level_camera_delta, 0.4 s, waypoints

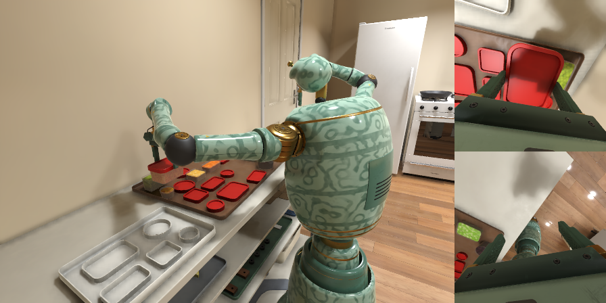R 449 210 1379, -1 100 1, 97 0 22, 110. L -258 348 907, -1 100 1, -84 -1 55, 93. Base. Camera 484, -1 33 95, 100 5 0

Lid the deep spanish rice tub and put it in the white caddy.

R500500500 L467510356499501500490 B500500500
